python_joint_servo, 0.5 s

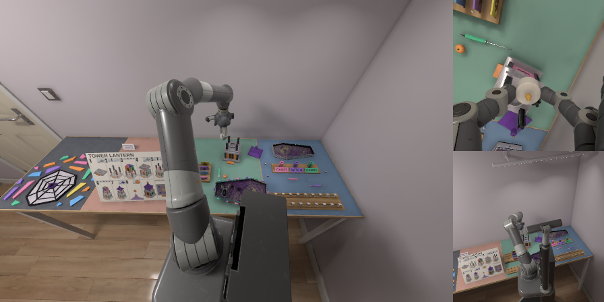R joints 59 44 -38 84 11 71 -59, 132 -632 207, 3 -4 -100, 42 -90 4, 31, tips 0 -29 175, 30 108 170, 0 25 177, -30 98 175. Torso joints 814. Base. Head -78 48. Camera -43 80 860, 14 -65 -74, -98 -21 0
arm.servo_j([1.037, 0.766, -0.660, 1.460, 0.195, 1.246, -1.028])
arm.gripper.move(0.031)
arm.move_thumb(0.000, -0.029, 0.175)
arm.move_index(0.030, 0.108, 0.170)
arm.move_middle(0.000, 0.025, 0.177)
arm.move_ring(-0.030, 0.098, 0.175)
torso.move(0.814)
base.move(0.000, 0.000, 0.000)
head.move(-1.360, 0.838)

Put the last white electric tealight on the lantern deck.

arm.servo_j([1.132, 0.839, -0.663, 1.489, 0.292, 1.151, -0.973])
arm.gripper.move(0.016)
arm.move_thumb(0.000, -0.020, 0.173)
arm.move_index(0.030, 0.109, 0.170)
arm.move_middle(0.000, 0.012, 0.173)
